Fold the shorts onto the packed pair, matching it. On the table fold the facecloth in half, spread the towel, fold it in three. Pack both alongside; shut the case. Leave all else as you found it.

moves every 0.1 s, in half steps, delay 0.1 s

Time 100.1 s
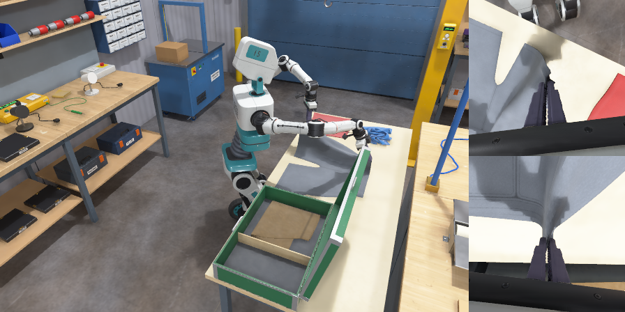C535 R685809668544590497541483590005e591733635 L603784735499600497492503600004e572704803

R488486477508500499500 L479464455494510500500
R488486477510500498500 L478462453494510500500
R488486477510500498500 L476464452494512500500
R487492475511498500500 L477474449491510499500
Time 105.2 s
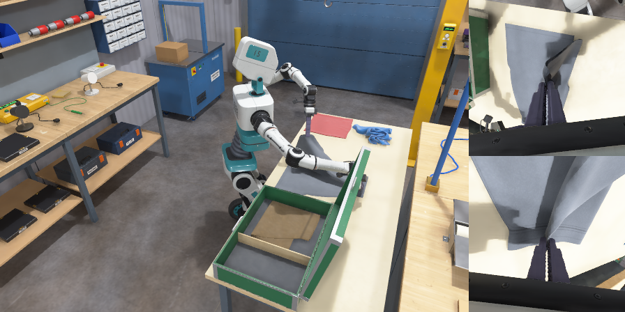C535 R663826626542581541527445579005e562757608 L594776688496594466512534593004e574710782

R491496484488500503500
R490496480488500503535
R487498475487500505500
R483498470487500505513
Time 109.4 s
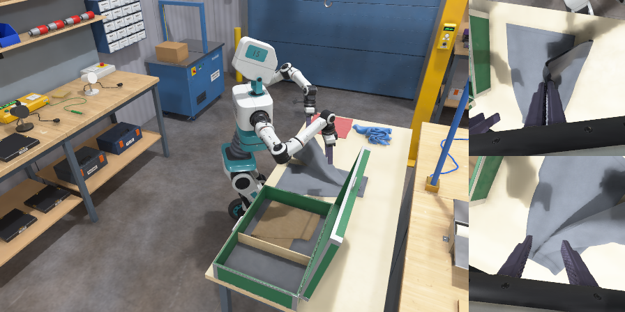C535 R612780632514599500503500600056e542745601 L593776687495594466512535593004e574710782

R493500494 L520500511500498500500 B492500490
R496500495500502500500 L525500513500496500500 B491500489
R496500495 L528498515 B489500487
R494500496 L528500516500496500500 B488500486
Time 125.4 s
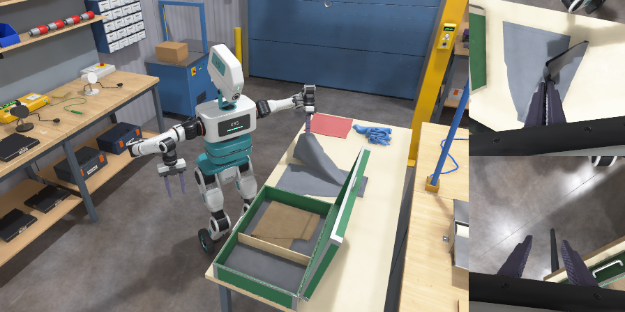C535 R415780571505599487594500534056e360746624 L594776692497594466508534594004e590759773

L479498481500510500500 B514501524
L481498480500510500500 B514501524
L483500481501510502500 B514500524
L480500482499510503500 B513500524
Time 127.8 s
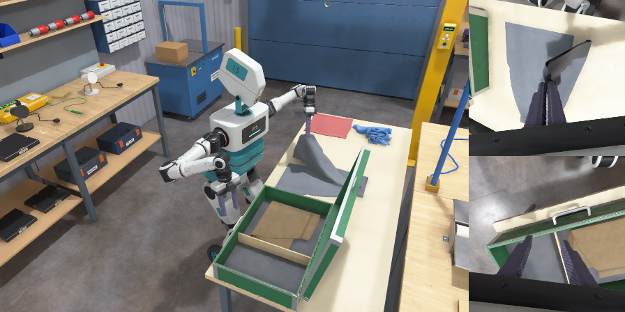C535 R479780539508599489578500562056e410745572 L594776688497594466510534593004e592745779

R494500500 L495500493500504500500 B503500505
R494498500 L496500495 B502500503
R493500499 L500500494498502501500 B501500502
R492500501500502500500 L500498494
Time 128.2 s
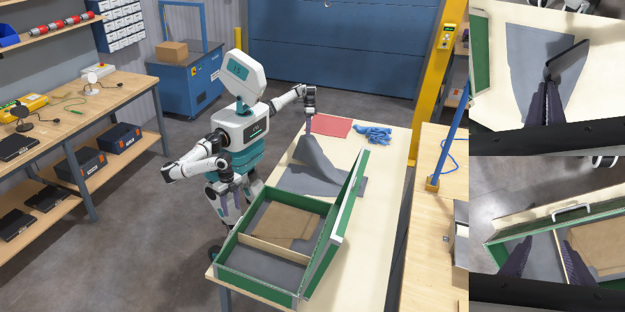C535 R481780538508599489578500563056e412745571 L594776687496594466511534593004e593744778

R494500500
R496500500 L500500496500502500500
hold
hold
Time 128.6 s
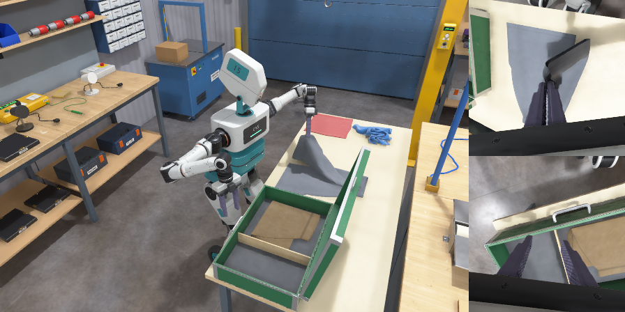C535 R479780538508599489578500562056e411745571 L594776686496594466512535593004e593743778

hold
L497500497502502499500
L481502486508508499500
L464502476514514497500
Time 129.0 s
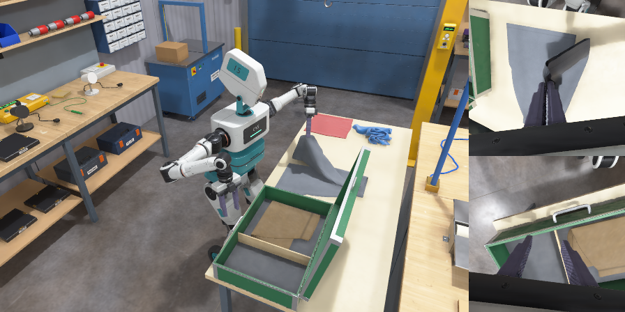C535 R479780538508599489578500562056e411745572 L594776686496594466513534593004e593743777

L457502470517518495500
L455502471518518497500
L456504473518518497500
L458506472516518498500
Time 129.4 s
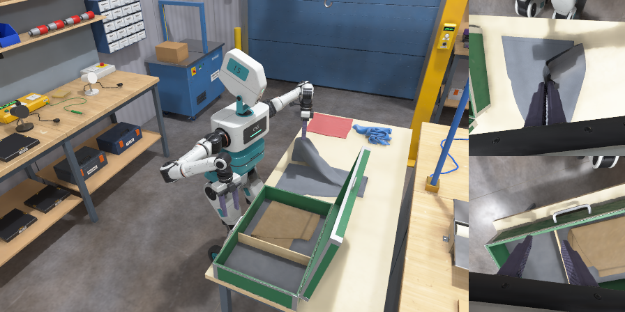C535 R479780538508599489578500562056e411745571 L585777680495598479525522594004e602733765

L464510470514516497500
L470516469513514495500e516458429
L474522468513514495500
L475522467511514495500
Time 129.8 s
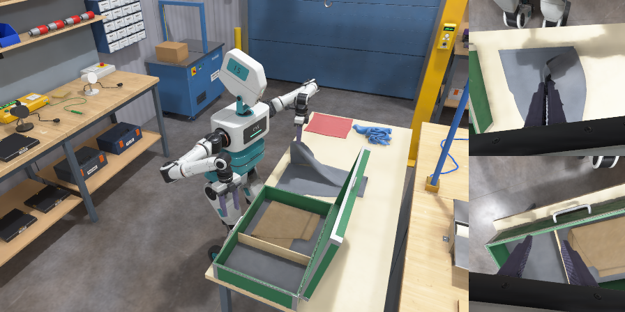C535 R479780538508599489578500562056e411745571 L577779674497600491537509592004e607724748

L475522467511514495500
L476520469511514495500
L474520469511514495500
L474522469511514495500
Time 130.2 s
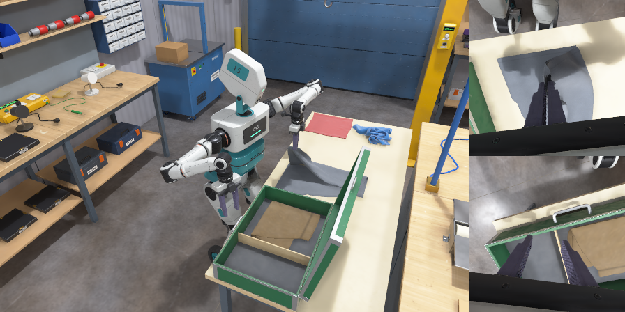C535 R479780538508599489578500562056e411745571 L572784667501600501547499588004e609718731

L478528468510512494500
L481536469508512492500
L481540471508512494500e489498431
L483540470508512494500
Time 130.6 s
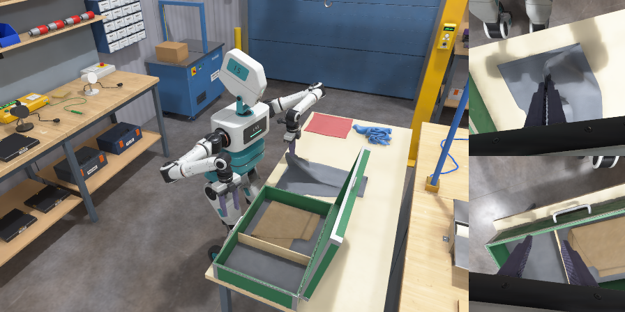C535 R479780538508599489578500562056e411745571 L567790660506599509555489583004e608716713

L481538471508512494500
L481538471508512492500
L484540472508510492500
L484540472508510492500
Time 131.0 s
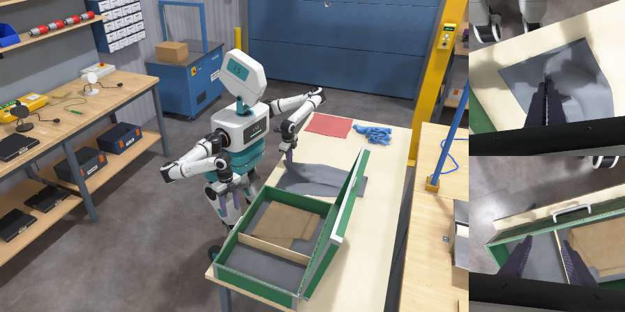C535 R479780538508599489578500562056e411745571 L563799653512598515561480576004e604718698

L486542476507510495500
L487544479505510496500
L490548480504510494500
L490548480506510493500e473518451
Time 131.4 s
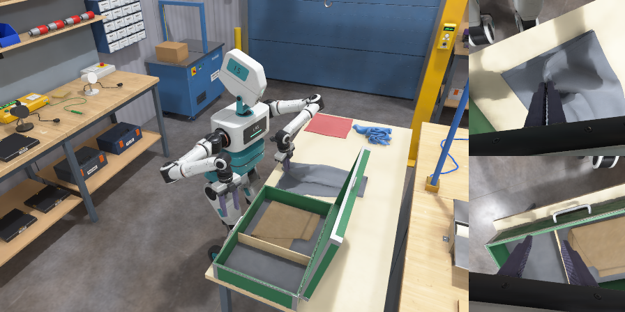C535 R479780538508599489578500562056e411745571 L560808648518596520566473570004e599722685

L490546480506510493500
L490546480506510493500
L491548482504510494500
L491544484504508494500
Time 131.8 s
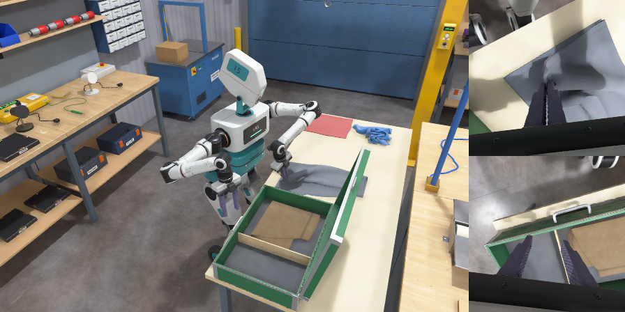C535 R479780538508599489578500562056e411745571 L558819644525594523569466564004e593727674

L494526490
hold
L499500498
L500500500500502500500
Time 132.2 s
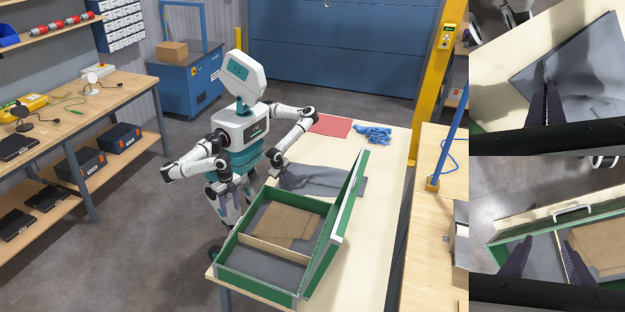C535 R479780538508599489578500562056e411745571 L556825642529593525570462561004e590731669

hold
L498500501500500500500
hold
hold
hold
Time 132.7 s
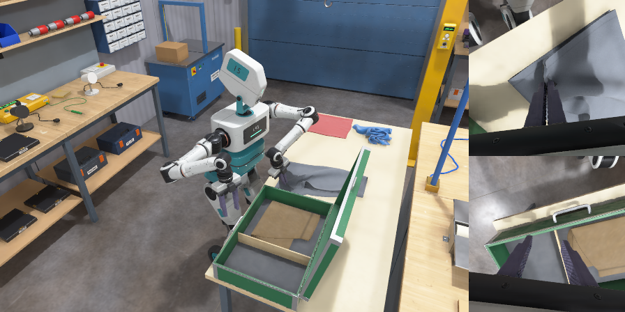C535 R479780538508599489578500562056e411745571 L556825642529593524570462560004e590731669

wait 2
L494500492
L487502484501498502510
L485502485
L487502490500500500524
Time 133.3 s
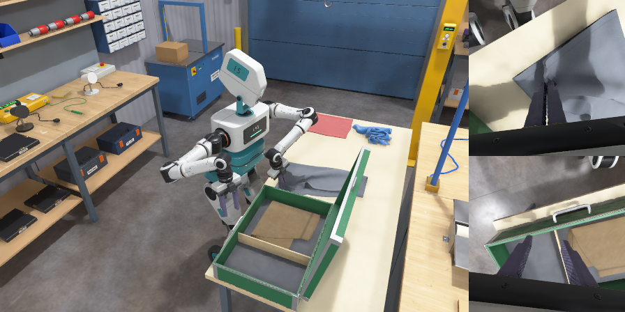C535 R479780538508599489578500562056e411745571 L554825640528593525570463561005e588732668

L485500491498500501500
L483498490497500503512
L477496486495500504500
L471496482494500507506
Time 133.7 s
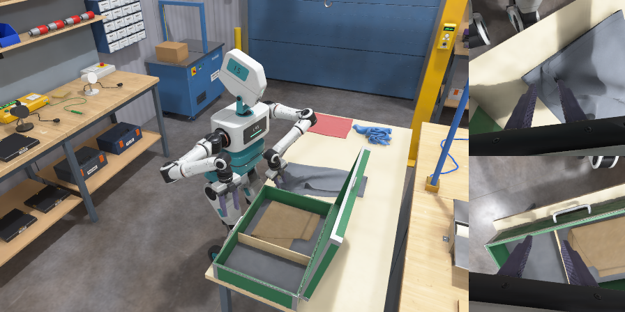C535 R479780538508599489578500562056e411745571 L551825637527593524571465561040e587732666

L463492479493500509500
L460486477491500510504
L470472484490498508500
L484456492492496508500
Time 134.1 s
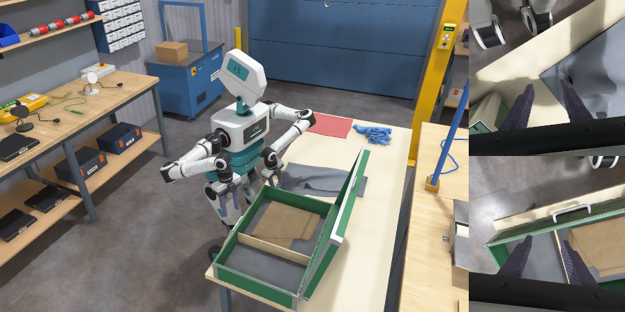C535 R479780538508599489578500562056e411745571 L543823633520596518573473563050e585733664

L491448495494496507500
L493452494494496507500
L497470497
hold
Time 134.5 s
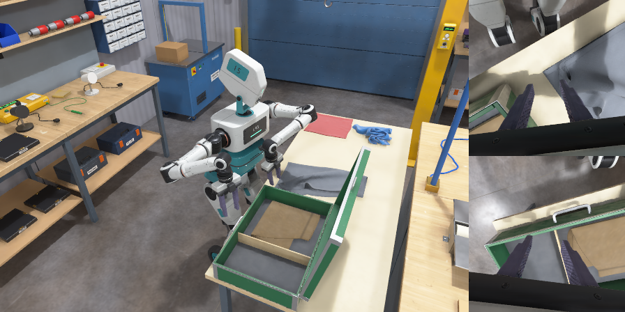C535 R479780538508599489578500562056e411745571 L541812632515598514572480566050e587728668

hold
L500500500
L503496503500500500506
L522478517499496503500
L542460533497494503500e543470556
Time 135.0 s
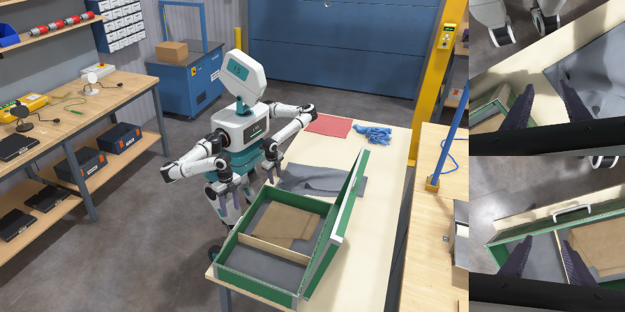C535 R479780538508599489578500562056e411745571 L542811632515598514572480567050e588727668

L551452540495494504500
L552448541495494504500
L554448541495492504500
L554450541495492504500
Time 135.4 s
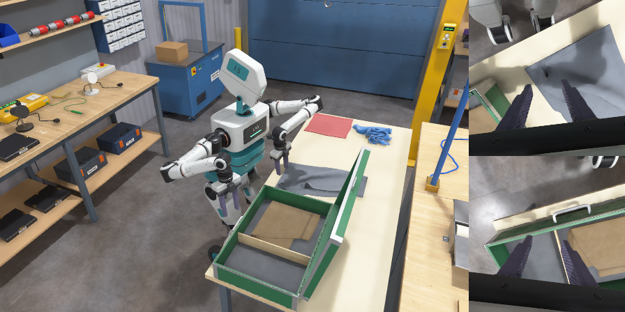C535 R479780538508599489578500562056e411745572 L553800641511599510569485571056e598721683

L552450541498494505500
L551450540498494505500
L553450539497494503500e521486582
L554450541497492503500
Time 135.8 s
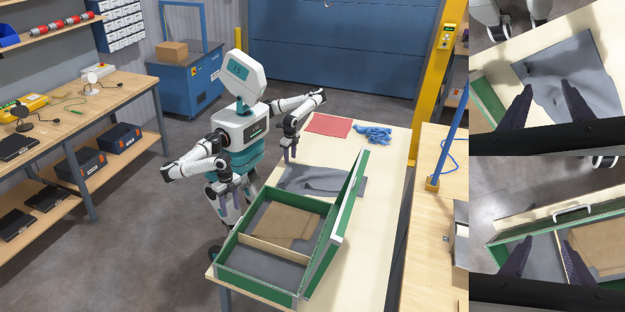C535 R479780538509599489578500562056e411745572 L564789649506600507566491575056e606719701

L554448541497492503500
L552450541495494504500
L553450539495494504500
L554450541497492503500
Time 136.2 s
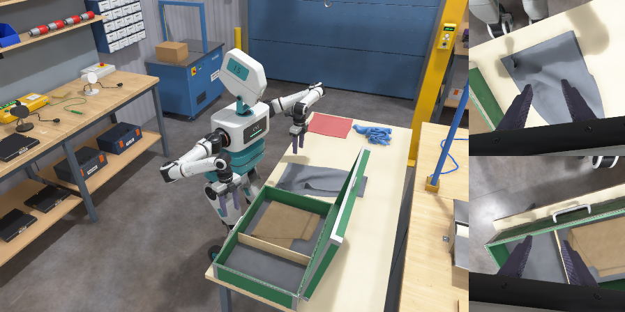C535 R479780538508599489578500562056e411745572 L576778658503600503562496578056e609718720

L553448539497492503500
L548452537497494503500e493500557
L530472525
hold
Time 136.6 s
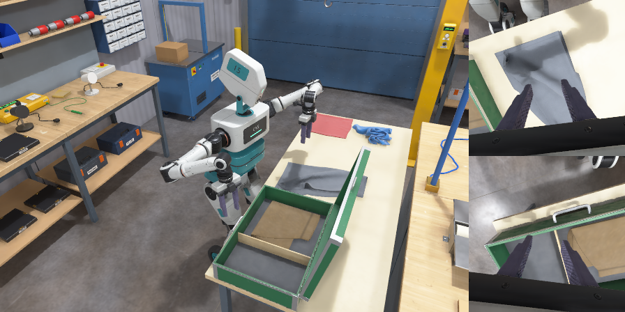C535 R479780538508599489578500562056e411745572 L587767666499600500558500581056e609719735

hold
hold
R528498521500498500494 L510506509499498498500
R556496542500496500500 L520512518497498497500
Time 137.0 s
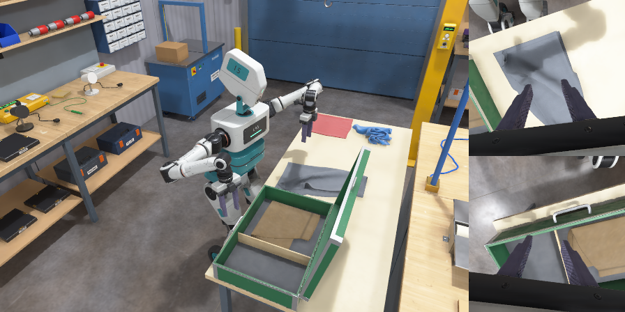C535 R480780538508599489578500562056e411745571 L587767667500600501558500581056e609719736

R566496551500494500500 L525516520497498497500
R566496549500494500500 L524514521498498496500
R563498548500494500500 L521514519498496496500
R566496549502494499500 L524514521
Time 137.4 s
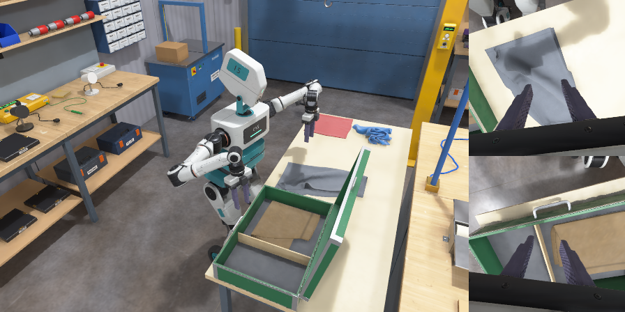C535 R494780549509599489576501565050e420746565 L592770671502600499557500582056e609722742

R566496551502494499500 L525514520498498496500
R566496549500494500500 L524514521498498496500
R566498549500494500500 L522514521498498496500
R566496549502494499500e552462489 L524514521498498496500e495510515
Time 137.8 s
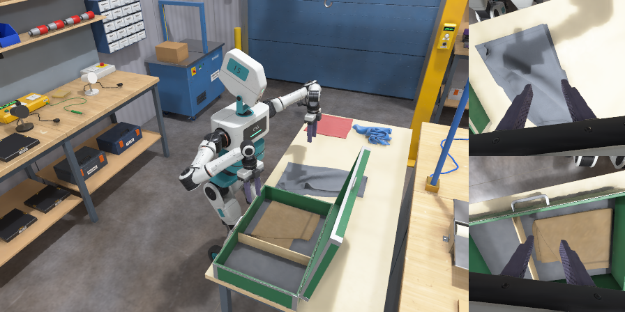C535 R509779560509599489573501569050e435747559 L598773676504600497555500584056e608726748

R564496549502494499500e545446494 L524514521498496496500e493512529
R563494548499494498500e552454496 L522514521497498497500
R566496549499494498500e559464497 L524514521497498497500
R566496549501494497500e565474499 L524514521498498496500
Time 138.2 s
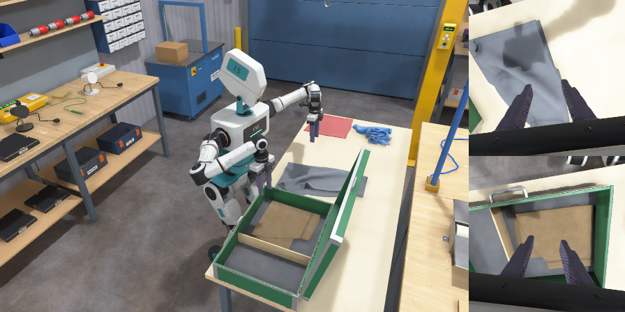C535 R523778570509599490569501572050e448739557 L603776680507600495554500584056e607730754

R566498549502494499500e570482501 L524514521498498496500
R566498549502494499500e570478506 L521514519498498496500
R567504546499494498500e567474511 L517512510499496498500
R566510544499494498500e566480514 L512508502
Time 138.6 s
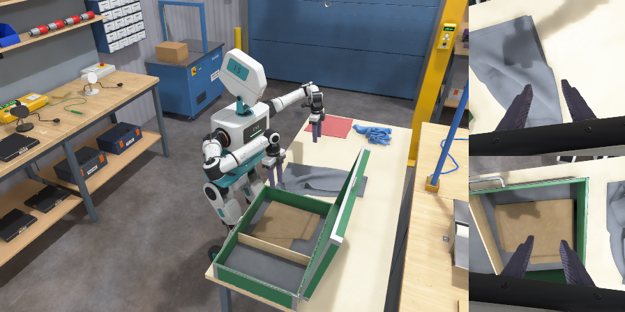C535 R537777581510599491566500575050e463733558 L608780684509599494552500585056e605733760

R568514543499494498500e567488516 L510508498499498498500
R568514545 L508510499499498498500
R567514546499496498500 L508508499
R568514545500494496500 L510508498499498498500
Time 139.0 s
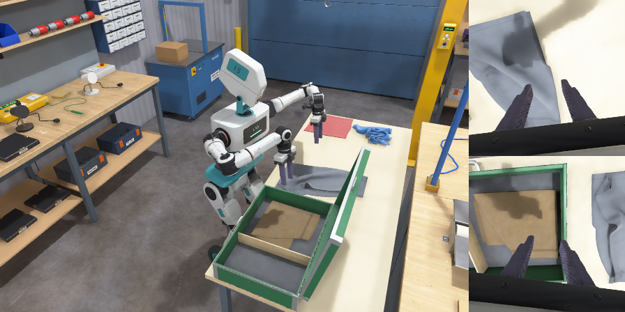C535 R552780591510599490564501577050e479730561 L610782684510599494550500586056e604734761

R568514545 L508508499499496498500
R567514546499496498500 L508508499
R567514546499494498500 L510508498
R568514545499494498500 L510508498499498498500
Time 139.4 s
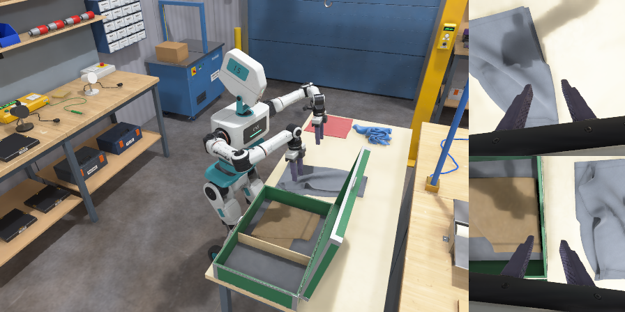C535 R567783601512599490561500579050e494730568 L612783684511599494549500587056e605735761

R568514543499496498500 L508508499
R567514546498496496500 L508510499499498498500
R568514545498496496500 L509510501
R568514545499494498500 L508508499500498500500
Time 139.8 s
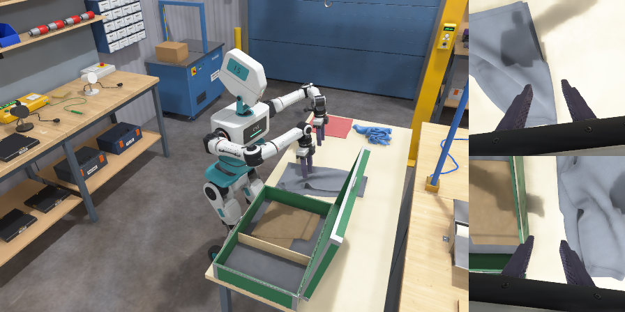C535 R582787610513599490558501581050e508731577 L614785683512599494547499588056e605735761

R568514545499494498500 L510508498498496501500
R562514541 L510508498
R539508525500498496500 L504504500499498498500
hold
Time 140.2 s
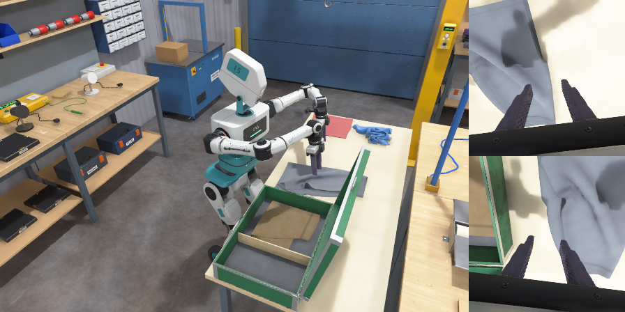C535 R596790620513599490555501583050e520732591 L616787683512599493546500589056e605736761

hold
R500500500500500500500
hold
hold
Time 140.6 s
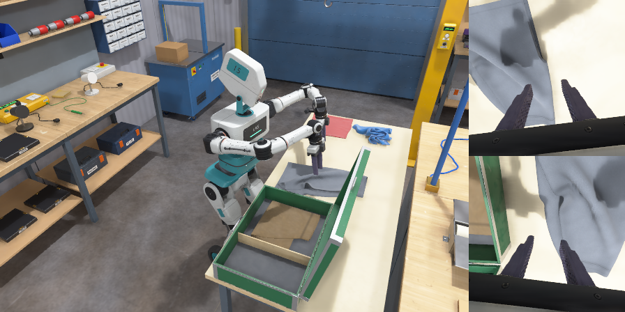C535 R597790620514598490555500583050e521732592 L616787683513599494545500589056e605736761

R498506501503512501506 L502508499499486503500
R496512506505526502500 L502514499498472505500
R495516509507530501500 L502518499499468507500
R495514509507530501500 L502516499499468507500
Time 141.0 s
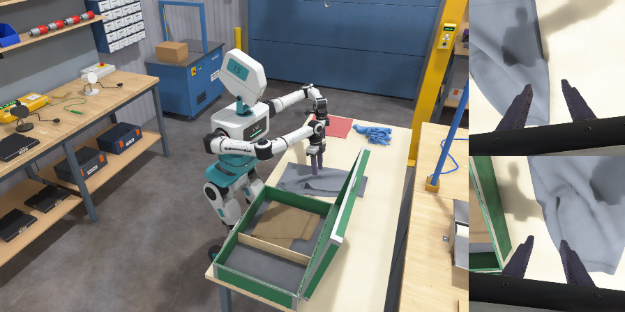C535 R596791621512599491565499576055e521733592 L616789683511599494533502594056e605737761

R497514508508530503500 L502516499499468507500
R498514510508532503500 L504518498499468507500
R496514510505532502500 L504518498498466505500
R495514509505530502500 L502516499498466505500
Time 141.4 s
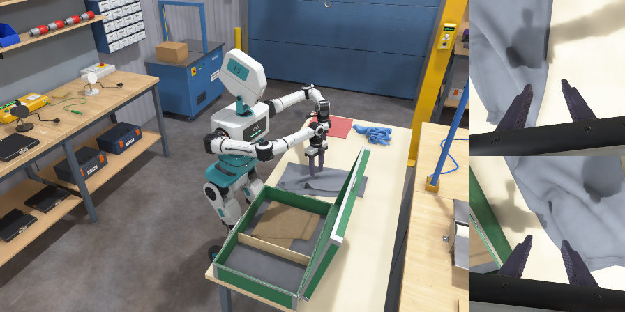C535 R595794622509599494579496561056e522735593 L616792683507600496512503599056e605737760

R495514509507530501500 L502516499499468507500
R497514508508530503500 L502516499499468507500e500494496
R497514508508530503500 L502516499498468505500e499496498
R495514509507530501500 L504516498498468505500
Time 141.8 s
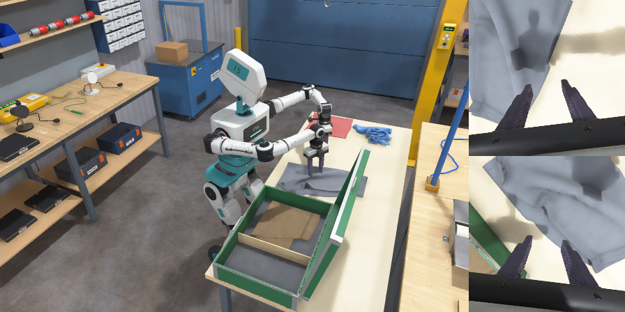C535 R594798625506600497592496538056e523737594 L617796683503600496483504598056e606738759

R495514509507530501500 L504516498499468507500
R497514508507530501500 L504516498499468507500
R498514510506530504500 L502516499498468505500
R498514510506530504500 L502516499498466505500
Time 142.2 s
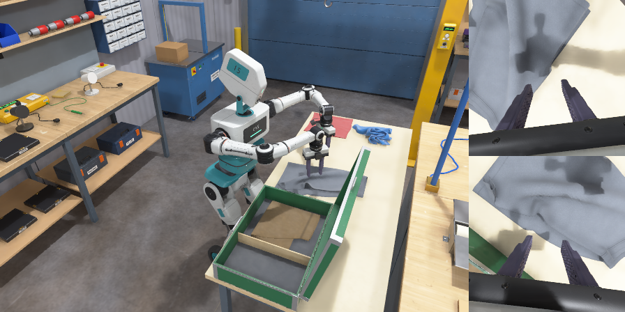C535 R593801626504600501599495515056e523739593 L618800682500600495459504591056e606739759

R498516510507530501500 L502518499499466507500
R497516508507530501500 L503518497499468507500
R497514508507530501500 L503516497500468504500
R498512510507530501500 L502516499498468505500
